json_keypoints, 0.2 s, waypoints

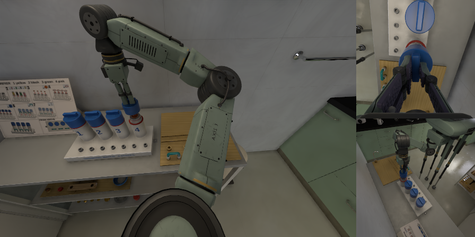R 657 161 262, 0 0 -100, 99 10 0, 13. Base. Head -5 45. Camera 237 -7 548, 71 -6 -71, -9 -100 0
{"arm": {"points": [656.9, 160.7, 382.0, 640.2, 159.2, 262.0, 673.2, 162.5, 261.9]}, "base": [0.0, 0.0, 0.000], "head": [-0.087, 0.784]}

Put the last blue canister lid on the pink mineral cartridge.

{"arm": {"points": [656.4, 160.0, 354.3, 646.2, 159.1, 234.3, 666.2, 161.1, 234.3]}, "base": [0.0, -0.1, 0.000]}
